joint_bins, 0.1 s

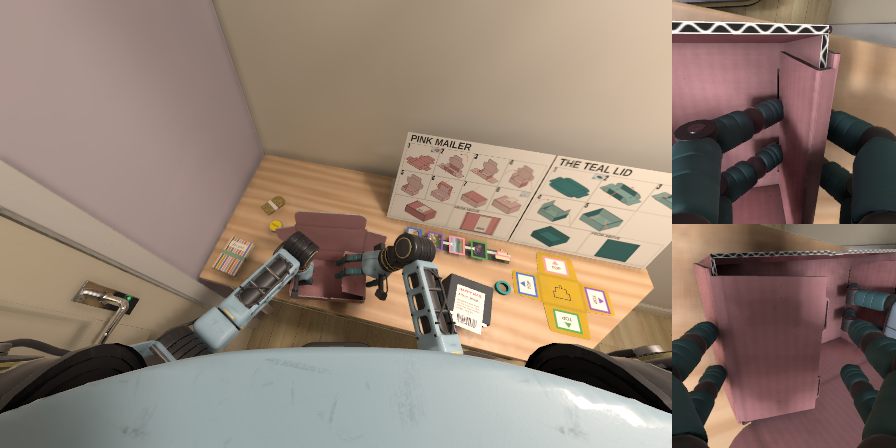R joints -14 -7 -7 104 23 -86 -82, 344 -54 97, 4 53 -85, 7 85 53, 90, tips 18 -54 131, 19 52 131, -19 52 131, -19 -54 131. L joints 6 9 -40 83 2 -88 -55, 359 121 22, 1 18 -98, 7 98 18, 3, tips 19 13 129, 19 -6 127, -19 -7 127, -19 13 128. Torso joints 871. Base. Head 0 60. Camera 115 -2 775, 50 0 -86, 0 -100 0

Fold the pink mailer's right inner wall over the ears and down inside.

127 129 130 128 131 129 126 200 128 128 128 128 127 128 128 127 128 128 128 128 128 128 128 128 128 128 128 0 128 128 128 128 128 128 128 128 128 128 128 128 128 128 128 128 128 128
